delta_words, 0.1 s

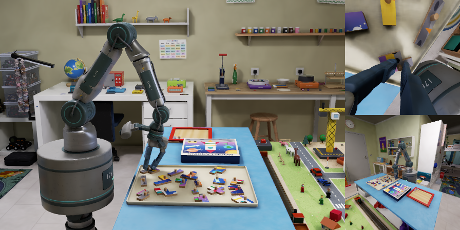R -121 650 1667, -27 96 -6, -94 -28 -21, 15. Base. Camera 1475, 0 24 97, 100 1 0

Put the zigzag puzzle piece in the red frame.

R down 1 close 6
